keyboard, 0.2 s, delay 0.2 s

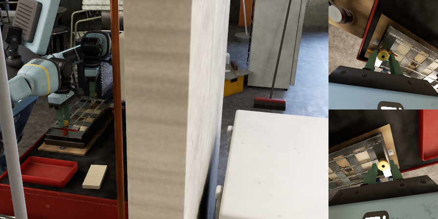R -362 691 1447, 0 100 0, -31 0 -95, 35. L -298 691 1735, -1 100 -1, 3 -1 -100, 35. Base. Camera 798, 1 40 91, 100 -1 0

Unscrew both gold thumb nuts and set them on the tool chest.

R> e25 L> w1 e25
